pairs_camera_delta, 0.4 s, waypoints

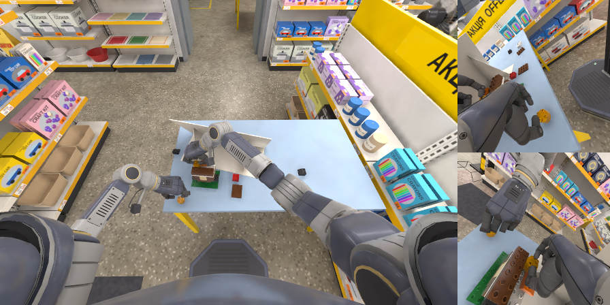R -143 49 740, 0 55 83, -100 -5 3, 8, tips 18 31 105, 18 63 108, 6 45 63, -10 43 56, -22 42 51. L -215 191 710, 0 56 83, -99 10 -6, 13, tips 17 -27 106, 17 -67 108, 6 -44 74, -10 -41 66, -22 -39 60. Base. Head 0 56. Camera 1512, 0 -56 -83

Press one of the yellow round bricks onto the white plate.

R: position x=+3 y=+10 z=+10 rotation rx=-1.1 ry=+0.2 rz=-0.7 grip=-8 thumb thumb_x=+0 thumb_y=+4 thumb_z=-1 index index_x=+1 index_y=-6 index_z=-2 middle middle_x=+0 middle_y=-1 middle_z=+1 ring ring_x=-1 ring_y=+0 ring_z=+0 little little_x=+1 little_y=+0 little_z=+0 | L: position x=+0 y=-1 z=+1 rotation rx=-0.1 ry=+0.0 rz=+0.0 grip=+1 thumb thumb_x=+0 thumb_y=+0 thumb_z=+0 index index_x=-1 index_y=+0 index_z=+0 middle middle_x=+0 middle_y=+0 middle_z=+0 ring ring_x=+0 ring_y=+0 ring_z=+0 little little_x=+0 little_y=+0 little_z=+0 | base forward=+0 left=+0 turn_left=+0.0
